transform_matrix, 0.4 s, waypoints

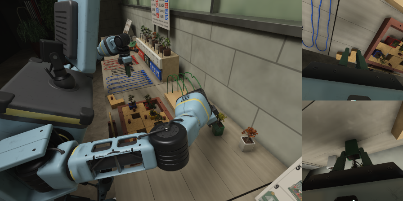R 719 -134 52, 51 -11 -85, 21 98 0, 42. L 407 360 190, 0 -2 -100, 12 -99 2, 23. Base. Camera 293 -581 601, 21 80 -56, 95 -31 -8
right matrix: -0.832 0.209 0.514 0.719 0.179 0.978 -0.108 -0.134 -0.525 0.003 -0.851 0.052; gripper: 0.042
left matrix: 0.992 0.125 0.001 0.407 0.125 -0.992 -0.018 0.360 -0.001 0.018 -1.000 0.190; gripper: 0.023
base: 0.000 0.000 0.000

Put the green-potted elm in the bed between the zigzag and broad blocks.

right matrix: -0.818 0.274 0.505 0.702 0.234 0.962 -0.141 -0.129 -0.525 0.003 -0.851 0.101; gripper: 0.032
